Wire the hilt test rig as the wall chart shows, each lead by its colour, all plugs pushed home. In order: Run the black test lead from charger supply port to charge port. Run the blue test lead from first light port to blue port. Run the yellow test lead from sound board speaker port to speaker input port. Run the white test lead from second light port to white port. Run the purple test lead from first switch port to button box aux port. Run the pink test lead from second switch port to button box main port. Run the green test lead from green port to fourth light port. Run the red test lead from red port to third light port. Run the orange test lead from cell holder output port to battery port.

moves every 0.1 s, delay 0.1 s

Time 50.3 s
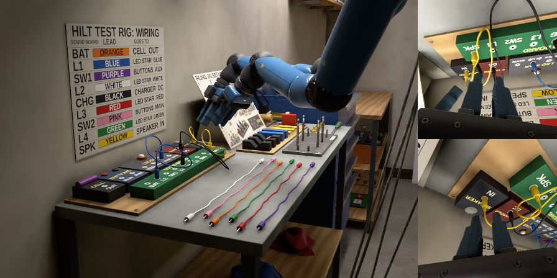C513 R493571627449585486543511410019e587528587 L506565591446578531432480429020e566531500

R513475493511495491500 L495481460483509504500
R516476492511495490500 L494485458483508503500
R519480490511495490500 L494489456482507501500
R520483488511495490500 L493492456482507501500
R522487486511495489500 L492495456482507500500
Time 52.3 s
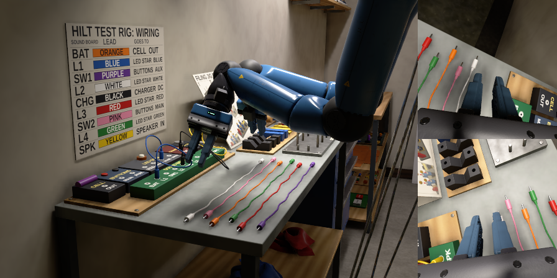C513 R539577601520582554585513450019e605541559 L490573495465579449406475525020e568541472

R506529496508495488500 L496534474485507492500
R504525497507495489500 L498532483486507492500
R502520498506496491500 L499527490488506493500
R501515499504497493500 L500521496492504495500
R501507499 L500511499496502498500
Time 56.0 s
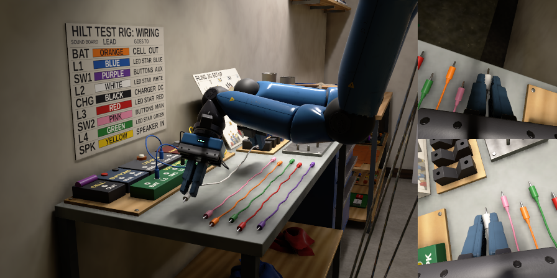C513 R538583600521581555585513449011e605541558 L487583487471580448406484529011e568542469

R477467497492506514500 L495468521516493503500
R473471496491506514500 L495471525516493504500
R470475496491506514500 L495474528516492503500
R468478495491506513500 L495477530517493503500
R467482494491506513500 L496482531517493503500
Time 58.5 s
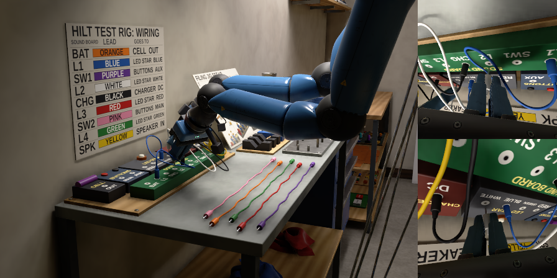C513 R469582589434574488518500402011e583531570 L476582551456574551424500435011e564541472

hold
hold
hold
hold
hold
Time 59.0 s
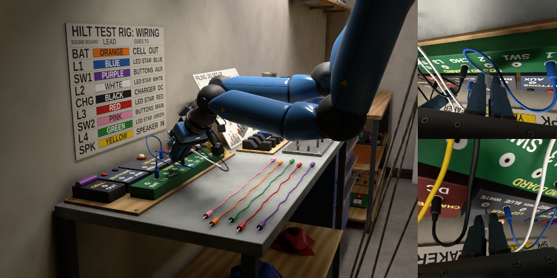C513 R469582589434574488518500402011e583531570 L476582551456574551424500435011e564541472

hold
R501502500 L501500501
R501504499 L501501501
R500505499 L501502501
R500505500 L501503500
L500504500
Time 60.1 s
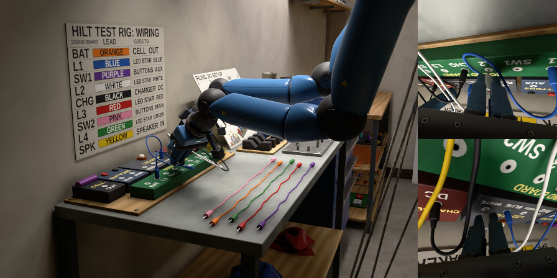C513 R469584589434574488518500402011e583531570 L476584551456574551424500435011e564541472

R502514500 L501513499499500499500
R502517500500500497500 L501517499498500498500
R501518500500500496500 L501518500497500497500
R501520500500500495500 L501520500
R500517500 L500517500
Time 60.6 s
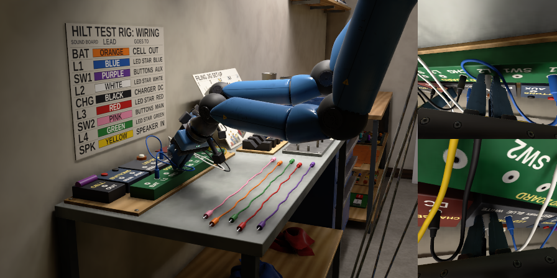C513 R469588589434574488518501402011e582530571 L476588551455574551424499435011e564540472

R500509500500500497500 L500509500
R500503500500500499500 L500502500499501498500
R500499500500500500500 L500498501500501499500
R500496500 L500496501500500500500
R500497500 L500497501
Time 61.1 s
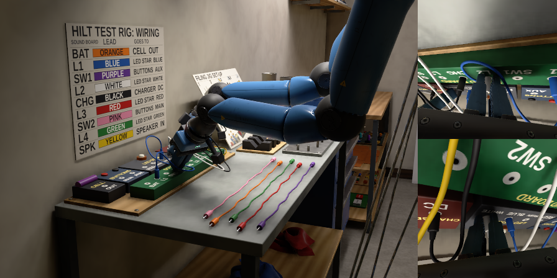C513 R469588589435575488518500402011e583531570 L476588551457575551424500435011e564541472

R500499500 L500499501
R500500500
hold
hold
R500500500500500500510 L500499501500500500510
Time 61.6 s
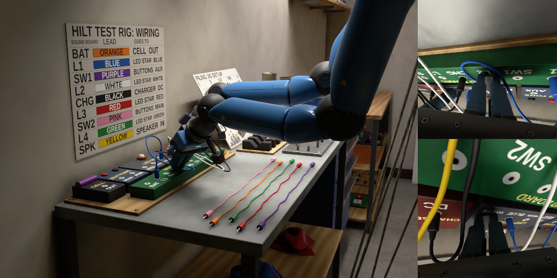C513 R469588589434575488518500402011e583531570 L476588551457575550424500435011e564541472

R500500500500500500509 L500499501500500500509
hold
L500500500
hold
hold
R503495500 L502496497
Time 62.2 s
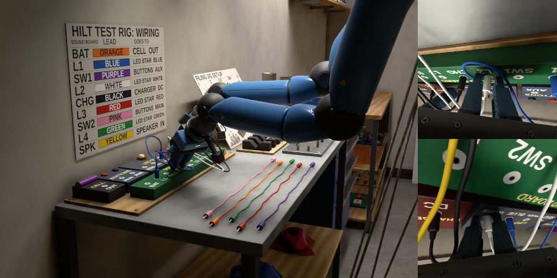C513 R469588589434575488518500402020e582530570 L476588552457575550424500435020e564541472

R508486501 L505487494
R513476501503498500500 L508478492498502503500
R516468500507496501500 L510471490495504506500
R520466499512496501500 L513469488493506509500
R523467498515495500500 L513469486491507511500
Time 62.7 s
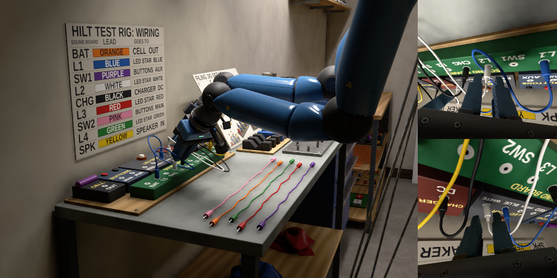C513 R474578589434575490521506402020e589534569 L479579548455575549422494437020e568542469

R526470497516495500500 L514471484489506512500
R529474497517496499500 L515473482488505512500
R532477497517496498500 L515476480486505511500
R534481498517497497500 L516480478485504510500
R536485498517498495500 L517483475485504508500
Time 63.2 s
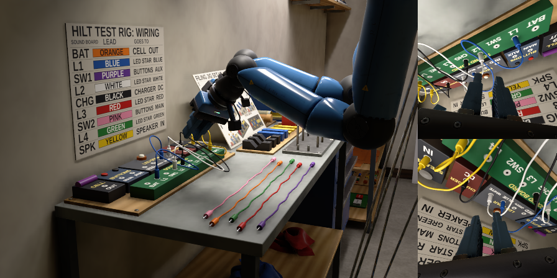C513 R490562588435575508529534411020e602540562 L487563539444573539420465451020e576543463

R537488497516498494500 L517486474484503507500
R537491497516499492500 L517490473483502506500
R537494498515500490500 L517493472482502504500
R537496498514500489500 L517495472482501502500
R538498499513500488500 L517498471482501500500
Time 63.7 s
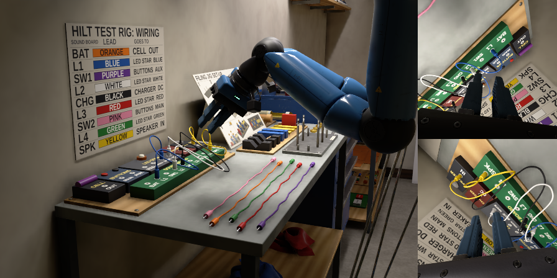C513 R510556587444577530537556425020e615543557 L497556524437575519423443471020e582544458

R538501499511500486500 L516500471482501498500
R538503499510500485500 L517502470482501497500
R538504500509500484500 L517505470482501496500
R538506499508499484500 L516507470482501495500
R538509500507499483500 L516509470482501494500
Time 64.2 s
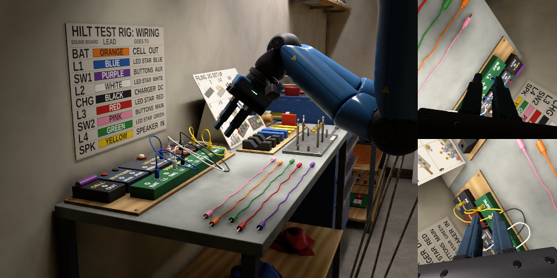C513 R532556587464581547552559438020e624544556 L507556508440580494421439493020e585544453

R538511500506500483500 L516511470483502494500
R537512500506499483500 L515513471484502493500
R538514500505498483500 L515515471484502492500
R537516500504499483500 L515517472483502492500
R536518500504499483500 L515519473484503492500
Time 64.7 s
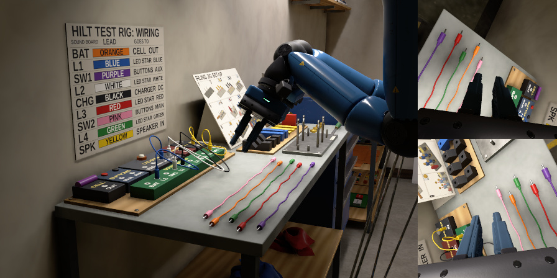C513 R553562588488582556570547446020e634543555 L516563491450581470414451514020e589543448

R534521500504498483500 L514522474485503491500
R533524500504497483500 L514525475485503491500
R531527500503497483500 L512528478485504491500
R527530500503497483500 L510530482485504491500
R521532500502497483500 L508531486485504491500
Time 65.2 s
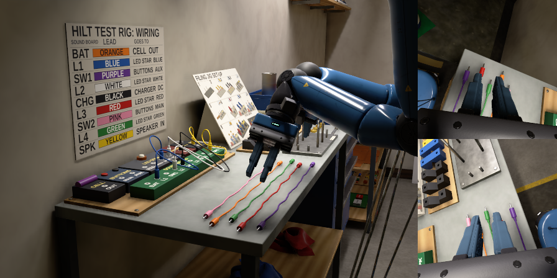C513 R572575588512577563584526452020e643542556 L524576477460577450409473531020e593542442

R515532500502497483500 L506530490486504491500
R509527500502497485500 L503525495488504491500
R504521500501497489500 L502519498491504493500
R501514499500498493500 L501513499494502496500
R501506499
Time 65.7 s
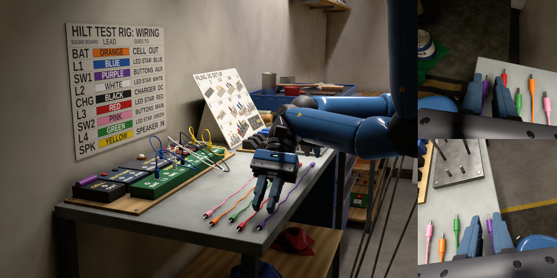C513 R579590588529568567591502458020e641543557 L527591472468568434409498542020e591543445

hold
hold
hold
R499508501 L500508501
R498515501 L499515502
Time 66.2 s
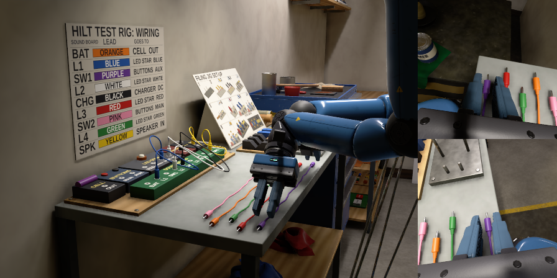C513 R579592588531567567591500459020e640543557 L527592472468567433409500542020e590543446

R499513501 L499513502500499500500
R499508500 L500508501
L500504500
L500501500
R500501500
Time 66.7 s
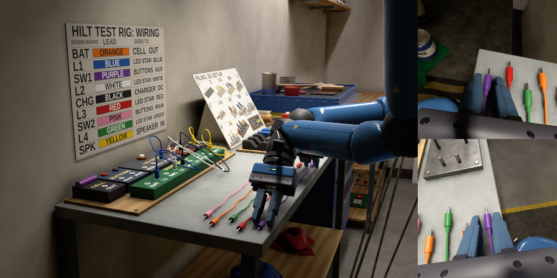C513 R579597588531567567591500459020e639543557 L527597473469567432409500541020e589543448

R500501500500500500480 L500501500500500499480
hold
hold
hold
hold
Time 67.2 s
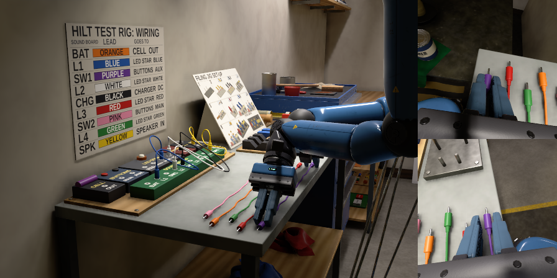C513 R579597588531567568591500459016e639543557 L527597473469567432409500541011e589543448

hold
hold
hold
R499493500500502505500 L500494500504499501500
R498484500500504510500 L499485500508498503500
R495474499500505514500 L497476502510498504500
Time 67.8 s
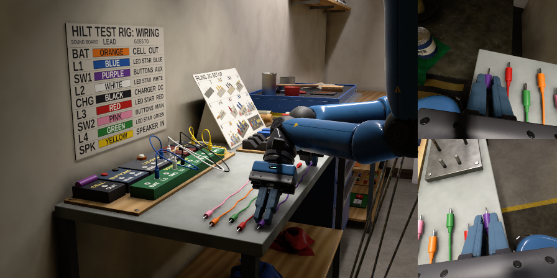C513 R578595588528569567590505457011e640543557 L526596473469569435409497540011e589543447

R492468497501505516500 L495470504512498504500
R486465493501505517500 L491466508513497504500
R479465491500505518500 L487465512513497504500
R473468489500505518500 L483467516513497505500
R470472487500505518500 L480471519513498504500
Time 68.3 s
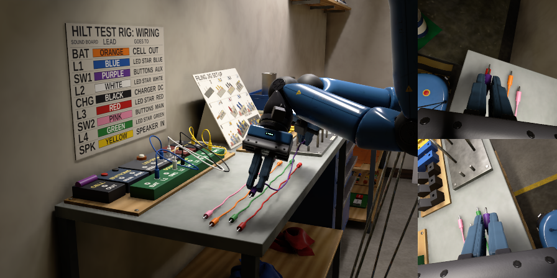C513 R571577584511576565579532448011e643542557 L522578478466581452408481533011e593542445

R467476486499504518500 L478474521513498504500
R466479485499504518500 L477477522514498504500
R465482484498504518500 L476481523514498503500
R465485483498503518500 L475484524514499503500
R464487483498503518500 L474486525514499503500
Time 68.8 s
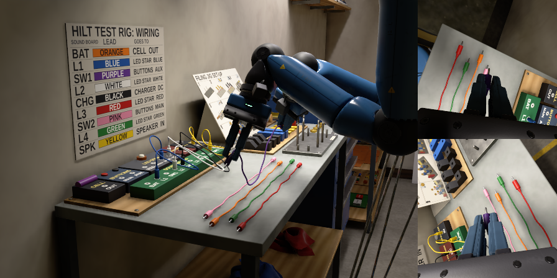C513 R552565576490577562559555441011e634543557 L509565490462588473408467522011e586544454

R463489483497503519500 L474487525514499502500
R463492483496503519500 L474490525514499501500
R464493483496503518500 L474492525515499501500
R464494483495502518500 L474494525515499501500
R464496483495501518500 L473495525515500500500
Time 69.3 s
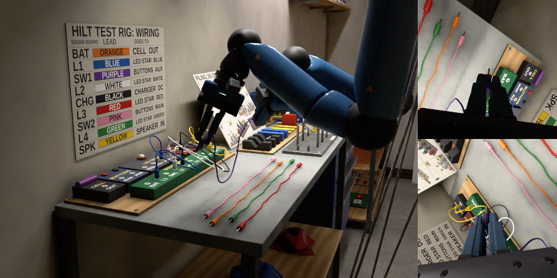C513 R532560566467574559533568434011e624544554 L494560503459591497409460510011e576543462

R464498483494502518500 L473497525514500499500
R464499483493502518500 L473498525514499499500
R464501484491502517500 L473500525515499498500
R465502485490502516500 L473502525514499497500
R464503485489502515500 L473504525514499496500
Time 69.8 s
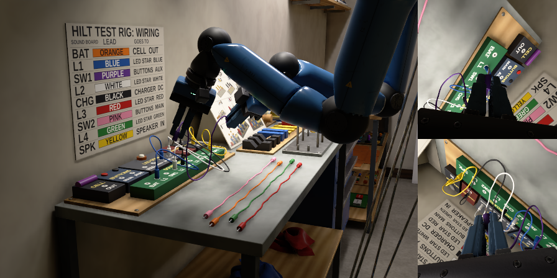C513 R512560556446567551507564424011e617543552 L478559517461590521408461498011e564541468

R464506485488502514500 L473506524514499495500
R465507485486503512500 L473507524513499494500
R465509485484503510500 L473509524513499494500
R465511487484504508500 L473512523513498493500
R465514488483506506500 L474515522512497493500
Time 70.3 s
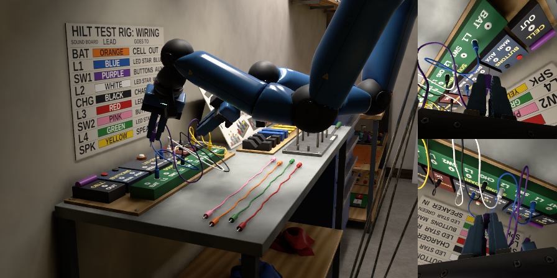C513 R492563548433564538489542410011e607541549 L463563531470585543405473487011e551537473

R466517488483507504500 L475519521512497493500
R468520489483507502500 L478522519512497492500
R474523491483508501500 L482523515511496491500
R480523494484509500500 L486523510510496492500
R487521497487508500500 L491521506508497494500
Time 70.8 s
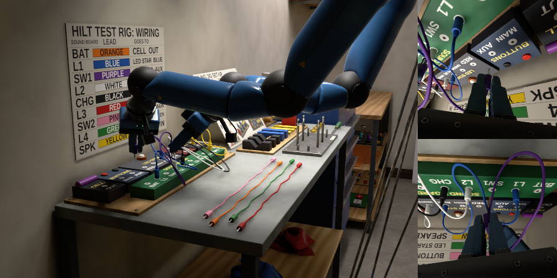C513 R474574541435571526473511404011e592536546 L450574541480578560403493476011e537530476

R494518499491506500500 L496518503506498495500
R498514500 L499513501
R500509500 L501509500
R501504500499500500500 L501505500500500500500
hold
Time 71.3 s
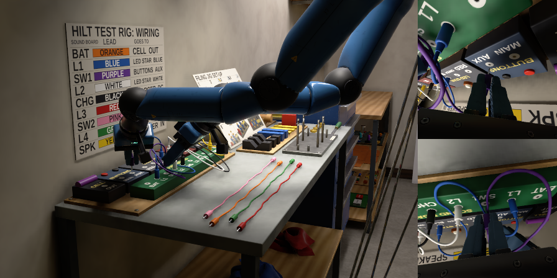C513 R471582541436574523467500406011e586533546 L448582542482574565404500474011e532526476

R500500500
hold
R500500501
R503500507
R505500512
R504501510
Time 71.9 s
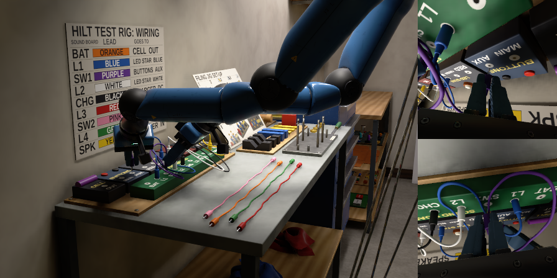C513 R472582543437574522467500406011e587534546 L448582542482574565404500474011e532526476

R501503504
R498503494
R495501486
R494499484
R495499485
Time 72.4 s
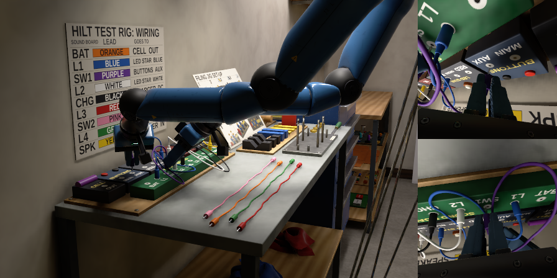C513 R471583541436574522467500406011e587534546 L448582542482574565404500474011e532526476

R497499490
R499499497
R503499505
R505499512
R503499509
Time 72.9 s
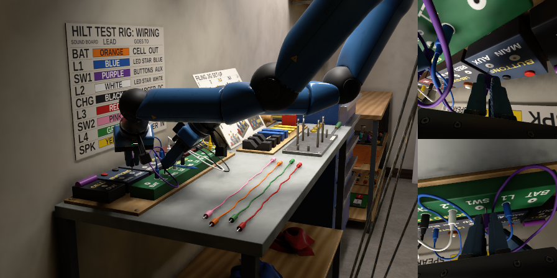C513 R471583539436574522467500406011e585533545 L448582542482574565404500474011e532526476

hold
R500500500
hold
hold
R501500500 L500501500
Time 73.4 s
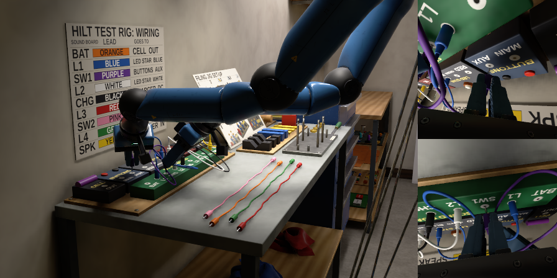C513 R471583541436574522467500406011e586533546 L448582542482574565404500474011e532526476

R501501500 L500503500
R501504500 L500505500
R500505500 L500505500
R500503500 L501503500
hold
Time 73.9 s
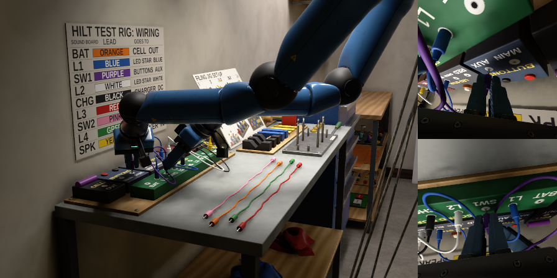C513 R471584541436574522467500406011e586533546 L448584542482574565404500474011e532526476

R500502500500500499500
hold
L500502500
R501507500 L500507499
R502513499499500499500 L501513498499500499500
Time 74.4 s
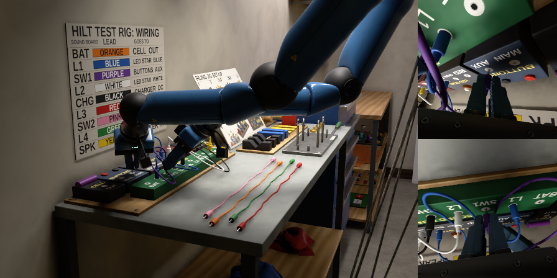C513 R471585541436574523466500406011e586533546 L448584542482574565404500474011e532526476

R502517499499500497500 L501516498497499499500
R501519500499500496500 L501518499496500499500
R501521500 L500520499
R500518500498500495500 L500516500
R499509500499500497500 L500508500
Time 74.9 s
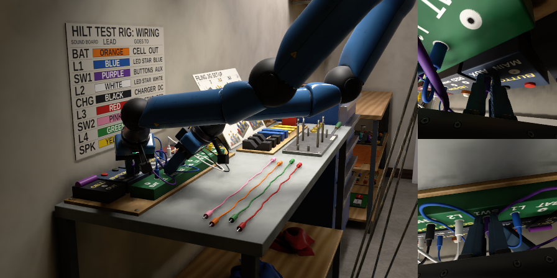C513 R472588541437574523466500406011e585533545 L448588542481574564404499473012e530524477

R499503500500500499500 L500502501499500498500
R499498500500499500500 L500497501501500499500
R498496500 L500495501
R498497500 L500496501
R499499500 L500498501
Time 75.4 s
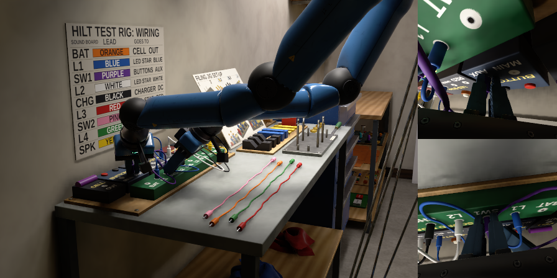C513 R472588541438575522467501406011e586533546 L448588542482575564404500473011e531526477

R499500500500500501500
L500499500500500500500
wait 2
R499500500500500500510
R499500500500500500506
hold
